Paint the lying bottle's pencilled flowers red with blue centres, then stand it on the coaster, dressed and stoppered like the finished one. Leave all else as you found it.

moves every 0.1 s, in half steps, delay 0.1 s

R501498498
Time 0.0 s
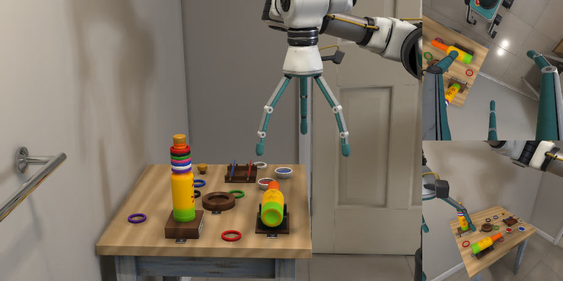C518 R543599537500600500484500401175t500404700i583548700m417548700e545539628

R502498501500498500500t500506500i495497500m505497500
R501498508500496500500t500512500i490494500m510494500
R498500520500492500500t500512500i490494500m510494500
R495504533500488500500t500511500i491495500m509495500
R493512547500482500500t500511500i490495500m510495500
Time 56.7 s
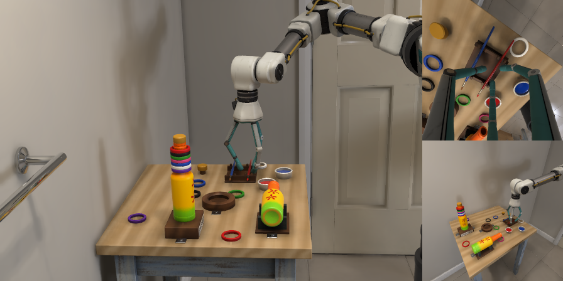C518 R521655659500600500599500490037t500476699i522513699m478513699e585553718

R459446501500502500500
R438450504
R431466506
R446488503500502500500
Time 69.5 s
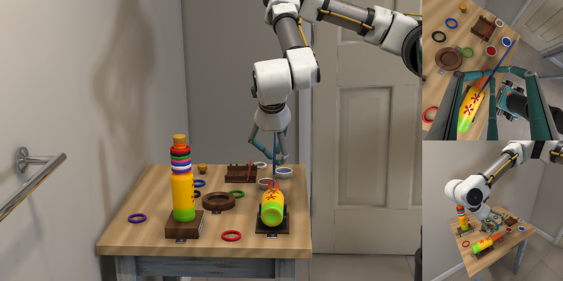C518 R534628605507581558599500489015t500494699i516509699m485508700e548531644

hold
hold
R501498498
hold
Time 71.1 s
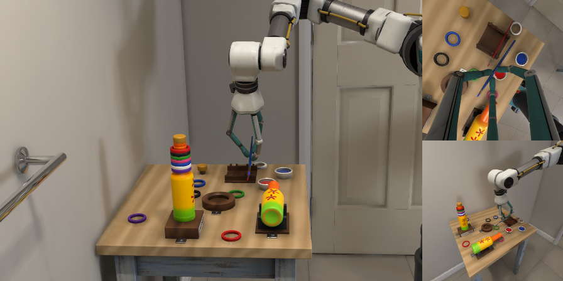C518 R519638638503597524599499489015t500494699i516509699m485508700e562538691

R447554627459500507500
R452552615463500505500
R466550587472498505500
R478548555483500504500
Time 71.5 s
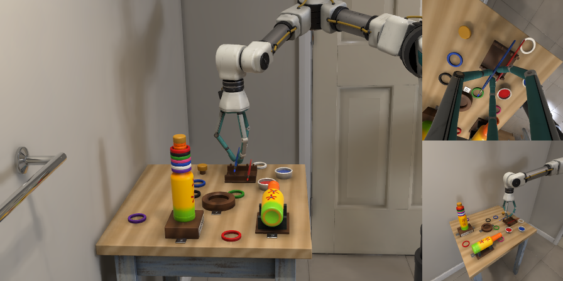C518 R511647656501600501599499490015t500494699i516509699m485508700e577549711

R489546525492500503500e512526513
R496538507
R500528500
hold
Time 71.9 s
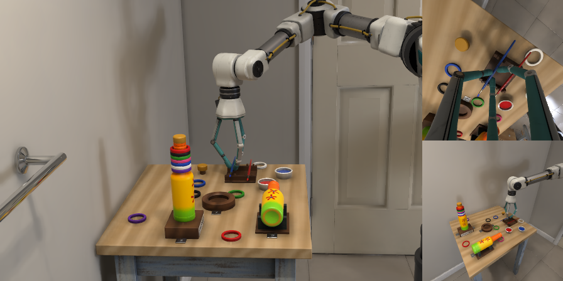C518 R508654661499600495599500490015t500494699i516509699m485508700e581554715

R503506497
hold
hold
Rt500502500i500500501m500500499
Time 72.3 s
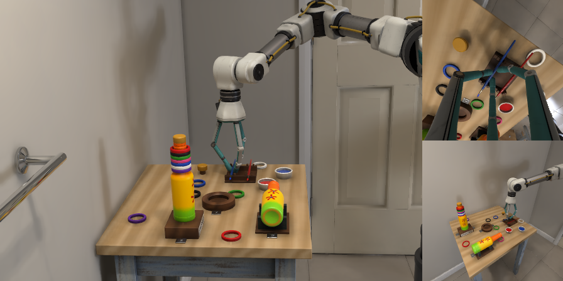C518 R508656661499600495599500490015t500494699i516509699m485508700e581555715

Rt500501500i500500501m500500499
Rt500499500i501500500m499500500
hold
Rt500499499i502500499m498500500
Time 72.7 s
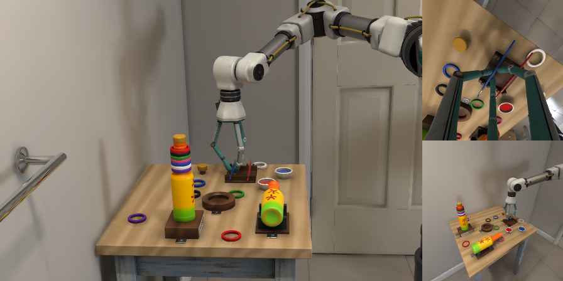C518 R508656661499600495599500490017t500492700i516510700m484510700e581555715

Rt500498499i503501499m497501500
Rt500493500i506503500m495502500
Rt500484500i509505500m493504500
Rt500487501i506504501m496503500
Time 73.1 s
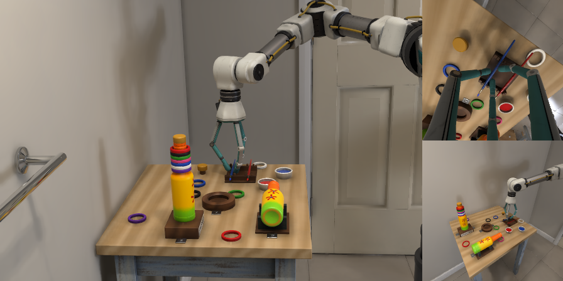C518 R508656661499600495599500490027t500486699i521512699m480511700e581555715

Ri502501501m499501500
R501494498t500495500i502501500m499501500
R501484498t500491500i506504500m494503500
R502472491t500486500i511507500m489506500
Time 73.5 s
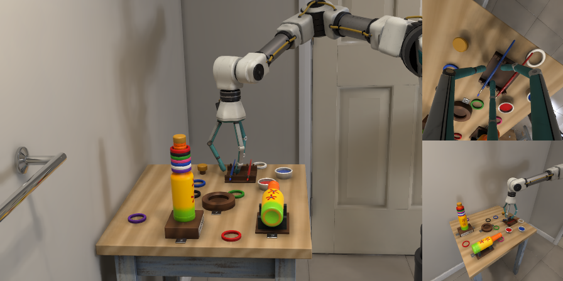C518 R508656661499600495599500490043t500473700i526515699m476514700e581555715

R511460467497500500500t500484500i514508500m486508500
R523454435494500500500t500483500i515509500m485509500
R534456397492500501500t500485500i514508500m486508500e485480484
R543460373492500501500i507504500
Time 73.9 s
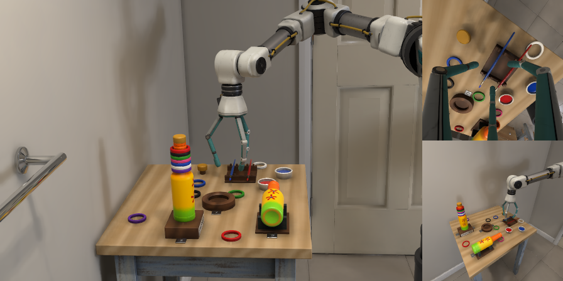C518 R510650655499600494599500490084t500452700i543525700m459524700e581553715

R547464355489500501500i502501500
R550468349489500501500
R550468349486500501500e459486462
R550468349489500501500e456482459
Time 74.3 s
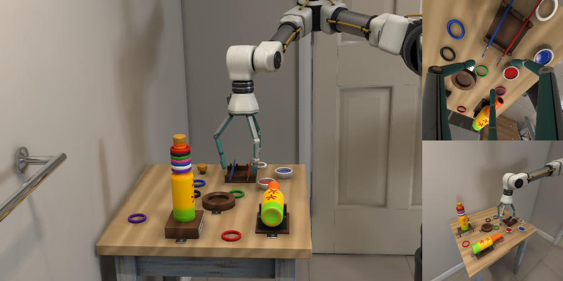C518 R517645633498599488599500489096t500446700i548528700m453527700e576550710

R551466351486502501500e454484452
R551468351487502499500e450488445
R550466349486500501500e449486440
R550468352489500501500e448486435
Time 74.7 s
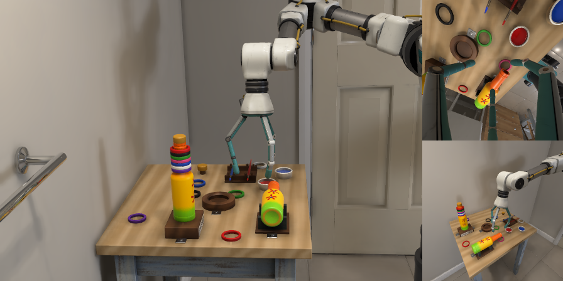C518 R525640609498598482599500489096t500446700i548528700m453527700e568547702

R546474362489500501500e450492435
R541484381489500501500e458496442
R530500414e469508459
R519512448e480512474
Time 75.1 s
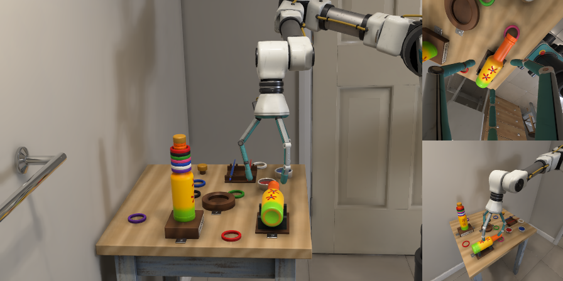C518 R532636587497597476599500489096t500446700i548528700m453527700e560545691

R511514475
hold
hold
hold
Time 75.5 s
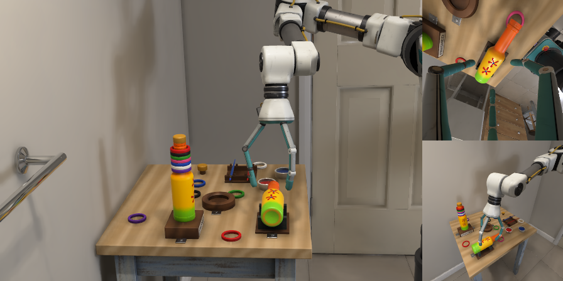C518 R534638583497597475599500489096t500446700i548528700m453527700e557546687

hold
hold
R500506497
R500516497
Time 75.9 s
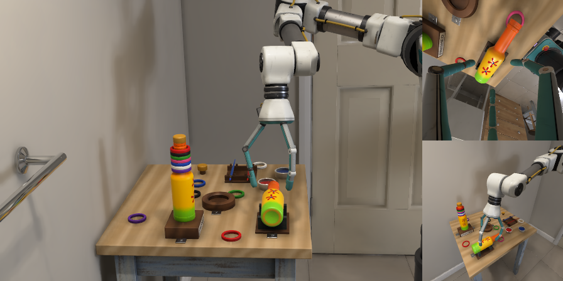C518 R534638583497597474599500489096t500446700i548528700m453527700e557546688

R500530497
R501542498
R501546498
R501548498
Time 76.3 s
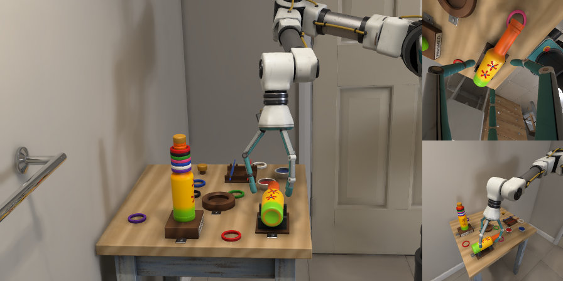C518 R533643583497597475599500489096t500446700i548528700m453527700e556549687

R501540498
R501532498
R501520498
hold
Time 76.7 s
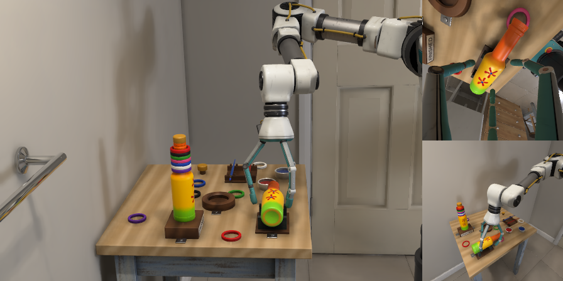C518 R533650583497597474599500489096t500446700i548528700m453527700e555553687

hold
hold
hold
Rt500505500i496498500m504498500
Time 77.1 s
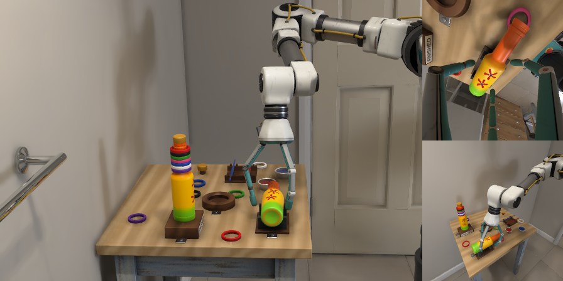C518 R533650583497597474599500489096t500446700i548528700m453527700e555554687

hold
Rt500505500i496497500m504498500
Rt500505500i496497500m504498500
Rt500505500i496497500m504497500
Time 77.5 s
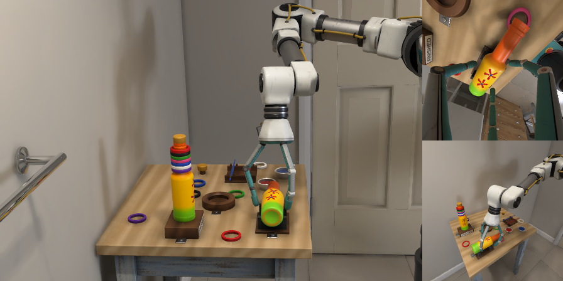C518 R533650583497597474599500489086t500452700i544525700m457525700e555554687

Rt500505500i496498500m504497500
Rt500505500i495498500m504497500
Rt500505500i495498500m505498500
Rt500505500i496497500m505498500
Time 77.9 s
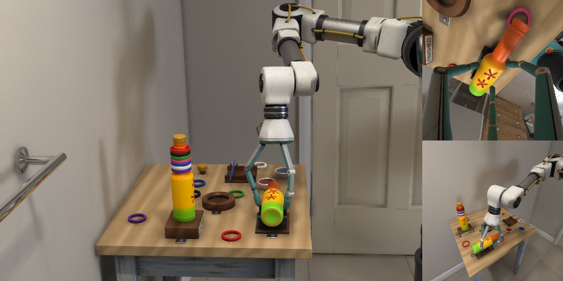C518 R533650583497597474599500489074t500458700i538522700m462521700e555554687

Rt500500499i496497500m505498500
Rt500499500i496497500m505497500
Ri495498500m500499500
Rt500506499i493497498m506496498
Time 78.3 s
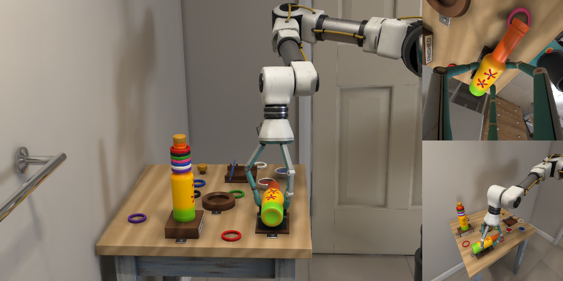C518 R533650583497597474599500489067t500457700i534519700m467520700e555554687

Rt500519496i480488494m520487494
Rt500530493i467480489m534479489
Rt500532492i464476487m532477489
R500492497t500532492i466474487m522477492
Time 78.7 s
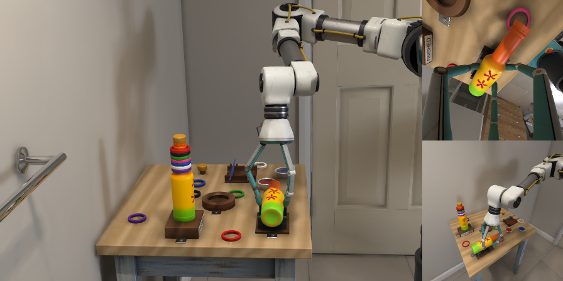C518 R534650583497597474599500489055t500460699i528520699m481519697e555554687

R500480497i468473487m514477494
R497460495504508498500t500531492i471472487m512476494e503470497
R491440498508522494500i472471487m512475493e502450489
R483440507518544486500i485474491m511474493
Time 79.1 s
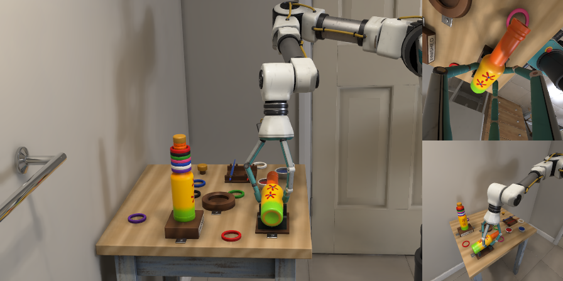C518 R533647583497597475599499487048t500459699i518517697m483517697e555553687

R473452513527568478500i488474492
R463464518534586471500i490474493m511476494
R457476521538596466500i490474493m509476494e474460427
R455478524536598462500i491474493m508476494e474474427
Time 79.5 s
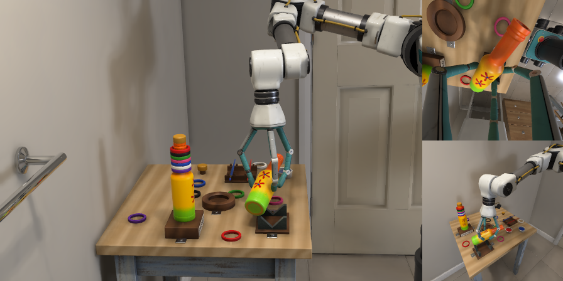C518 R529640586503599489587492452047t500457699i519515697m482515697e553544680

R453480526534598461500t500535492i491474493m506476494e477482435
R454482529528600458500i492473493m505476495e478500443
R452484530525600456500e482510457
R453484533520600453500i494473494m503476495e484524473
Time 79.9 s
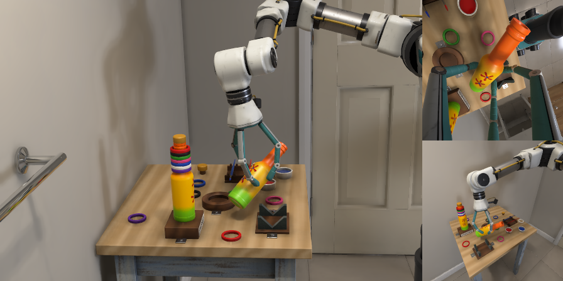C518 R522638592522597500547490412048t500456699i519515697m482515697e550541669

R453486536514598454500e485538487
R453486538507598453500m503475495e489544504
R454486540500598452500e496550523
R457488542493600451500e503550540
